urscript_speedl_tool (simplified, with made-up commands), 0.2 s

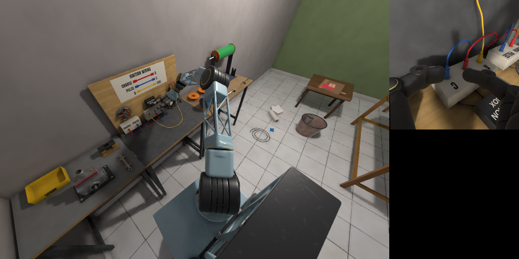R -248 732 894, -54 78 -32, -52 -61 -59, 25, tips 0 -25 158, 30 123 159, 0 23 160, -30 122 159. Base. Camera 830, 0 75 66, 100 0 0

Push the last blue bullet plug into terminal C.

speedl(in_tool([0.102, 0.109, -0.098, 0.52, -0.13, -0.10]), a=5)
rq_move(204)
set_thumb([0.000, -0.026, 0.001])
set_index([0.000, 0.004, -0.005])
set_middle([0.000, 0.021, 0.000])
set_ring([0.000, 0.000, 0.000])
set_base([0.000, 0.000, 0.00])
